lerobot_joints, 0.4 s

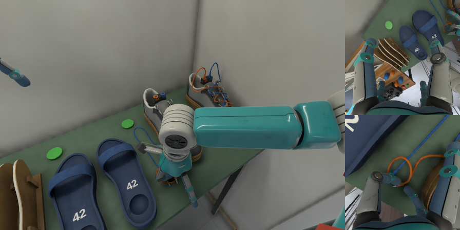R joints 11 21 -46 89 21 -79 140, 317 -181 9, 5 0 -100, -7 -100 -1, 13, tips 0 -13 111, 96 0 108, 0 13 111, -96 0 108. L joints 74 30 -69 84 -101 89 -23, 479 88 312, 0 0 -100, 0 -100 0, 126, tips 0 73 123, 73 0 123, 0 -73 123, -73 0 123. Torso joints 666. Base. Head -36 44. Camera 142 -48 463, 58 -42 -70, -59 -81 0
{"right_j1.pos": 10.7, "right_j2.pos": 21.5, "right_j3.pos": -46.4, "right_j4.pos": 89.1, "right_j5.pos": 20.6, "right_j6.pos": -78.9, "right_j7.pos": 140.1, "right_grip.pos": 10, "right_thumb_x.pos": 0.0, "right_thumb_y.pos": -13.1, "right_thumb_z.pos": 110.9, "right_index_x.pos": 96.0, "right_index_y.pos": 0.0, "right_index_z.pos": 108.4, "right_middle_x.pos": 0.0, "right_middle_y.pos": 13.5, "right_middle_z.pos": 111.4, "right_ring_x.pos": -96.1, "right_ring_y.pos": 0.0, "right_ring_z.pos": 108.3, "left_j1.pos": 73.6, "left_j2.pos": 30.0, "left_j3.pos": -69.0, "left_j4.pos": 84.4, "left_j5.pos": -101.2, "left_j6.pos": 89.2, "left_j7.pos": -23.0, "left_grip.pos": 100, "left_thumb_x.pos": 0.0, "left_thumb_y.pos": 72.7, "left_thumb_z.pos": 123.1, "left_index_x.pos": 72.8, "left_index_y.pos": 0.0, "left_index_z.pos": 123.1, "left_middle_x.pos": 0.0, "left_middle_y.pos": -72.8, "left_middle_z.pos": 123.1, "left_ring_x.pos": -72.8, "left_ring_y.pos": 0.0, "left_ring_z.pos": 123.1, "t1.pos": 665.6, "forward.pos": 0.0, "left.pos": 0.0, "turn_left.pos": 0.0, "pan.pos": -36.0, "tilt.pos": 44.4}

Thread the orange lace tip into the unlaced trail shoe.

{"right_j1.pos": 10.7, "right_j2.pos": 21.4, "right_j3.pos": -46.4, "right_j4.pos": 88.9, "right_j5.pos": 20.6, "right_j6.pos": -78.8, "right_j7.pos": 140.1, "right_grip.pos": 3, "right_thumb_x.pos": 0.0, "right_thumb_y.pos": -8.1, "right_thumb_z.pos": 110.9, "right_index_x.pos": 96.4, "right_index_y.pos": 0.0, "right_index_z.pos": 108.0, "right_middle_x.pos": 0.0, "right_middle_y.pos": 8.5, "right_middle_z.pos": 111.4, "right_ring_x.pos": -96.2, "right_ring_y.pos": 0.0, "right_ring_z.pos": 108.2, "left_j1.pos": 73.6, "left_j2.pos": 30.0, "left_j3.pos": -69.0, "left_j4.pos": 84.3, "left_j5.pos": -101.2, "left_j6.pos": 89.2, "left_j7.pos": -23.0, "left_grip.pos": 100, "left_thumb_x.pos": 0.0, "left_thumb_y.pos": 72.7, "left_thumb_z.pos": 123.1, "left_index_x.pos": 72.8, "left_index_y.pos": 0.0, "left_index_z.pos": 123.1, "left_middle_x.pos": 0.0, "left_middle_y.pos": -72.8, "left_middle_z.pos": 123.1, "left_ring_x.pos": -72.8, "left_ring_y.pos": 0.0, "left_ring_z.pos": 123.1, "t1.pos": 665.6, "forward.pos": 0.0, "left.pos": 0.0, "turn_left.pos": 0.0, "pan.pos": -36.0, "tilt.pos": 44.4}
